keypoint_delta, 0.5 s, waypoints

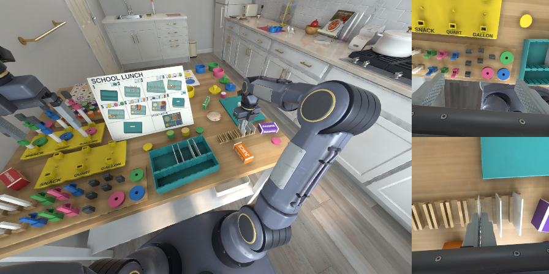R 186 492 498, 0 100 0, 94 0 35, 2. L -395 246 242, 0 100 0, 95 0 32, 110. Base. Head -19 49. Camera 543, 0 75 66, 100 0 0

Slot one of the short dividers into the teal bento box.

R478441482504500502496500498 L500500500500500500500500500 B500500500
